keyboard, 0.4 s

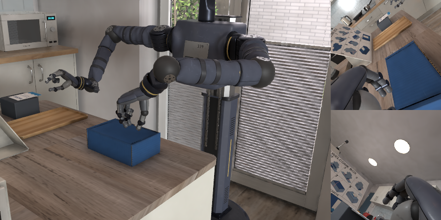R -511 403 1511, -72 32 -62, -20 -95 -25, 13, tips 15 27 124, 16 68 125, 6 43 74, -10 40 66, -21 39 60. L -90 376 974, -7 100 4, 86 8 -49, 25, tips 15 -27 124, 24 -67 126, 7 -67 125, -10 -40 66, -22 -39 60. Base. Camera 1379, 1 32 95, 100 -2 0

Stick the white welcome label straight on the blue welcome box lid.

R> a5 f1 w8 index 0 0 -1 ring 0 0 2
